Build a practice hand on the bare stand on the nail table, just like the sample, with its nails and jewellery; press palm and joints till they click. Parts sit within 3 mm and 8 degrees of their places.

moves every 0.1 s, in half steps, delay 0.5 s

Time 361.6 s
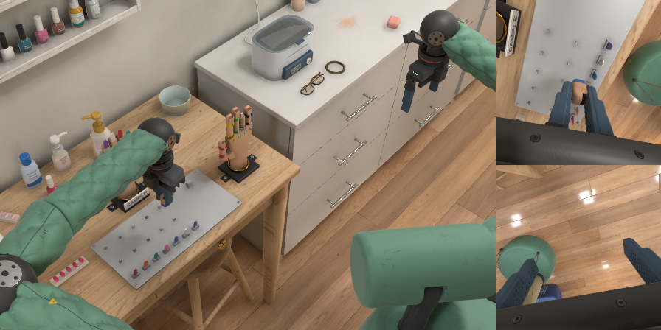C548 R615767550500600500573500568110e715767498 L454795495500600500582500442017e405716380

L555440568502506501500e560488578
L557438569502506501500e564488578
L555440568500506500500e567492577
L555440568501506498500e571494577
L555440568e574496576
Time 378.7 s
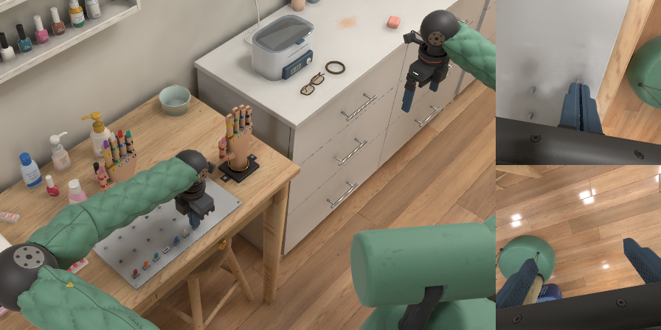C548 R615767550500600500573500568110e715767498 L468826494500600500573500431001e406731391

L512394523e520460513
L521398542e531464533
L529412559e540472553
L535420570502500501500e549476563
L538428573e553482569
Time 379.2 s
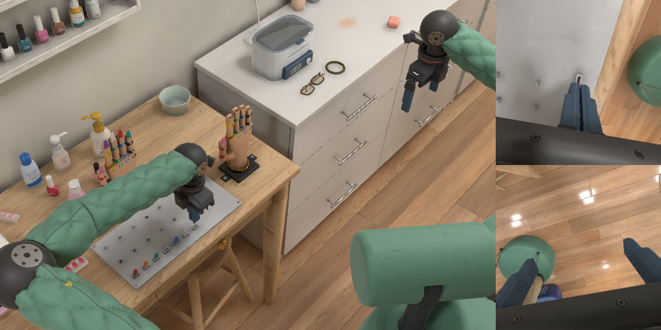C548 R615767550500600500573500568110e716767498 L468818494500600500573500431001e406726389

L539430576e557484573
L538432578e563486576
L540432579e567488575
L540434579e569492576
L540432579e574492576
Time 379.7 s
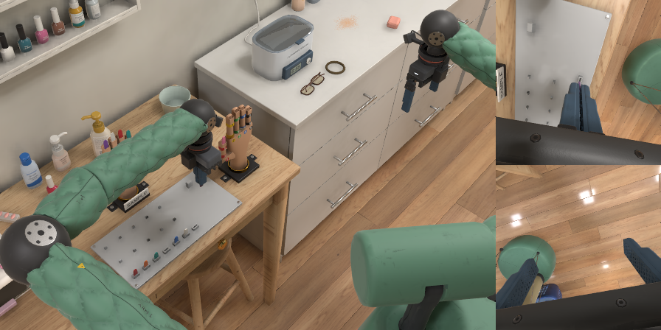C548 R615767550500600500573500568110e715767498 L475792508500600500573500431001e417714400

L534440572501500503500
L532450562
L522476540
L512498523
L503506508
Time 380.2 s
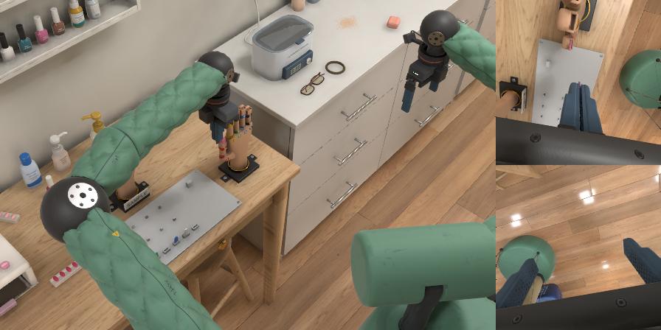C548 R615767550500600500573500568110e715767498 L486775530500600500573500431001e433709416

hold
hold
L500496496502500501500
hold
L500498496
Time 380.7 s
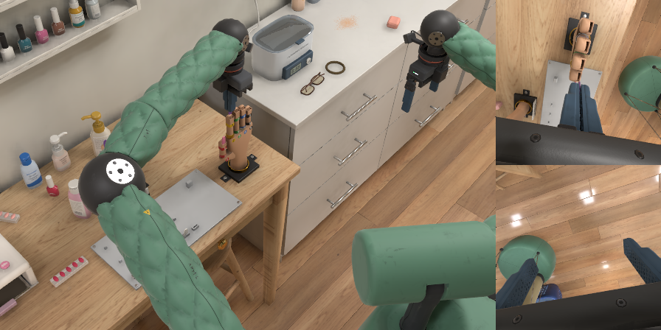C548 R615767550500600500573500568110e715767499 L492768542499600500573501431001e442710425

L500502496
L500506496
L499508497
L501508498
L501510498e511512516
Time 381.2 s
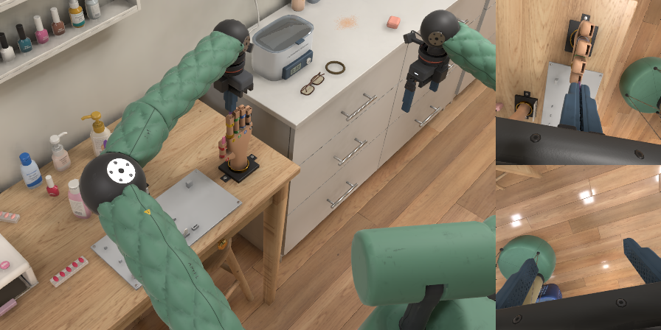C548 R615767550500600500573500568110e715767498 L492768542498600501573502431001e442709425

L500510496e510510513
L500508496
L500508496
L502508496
hold
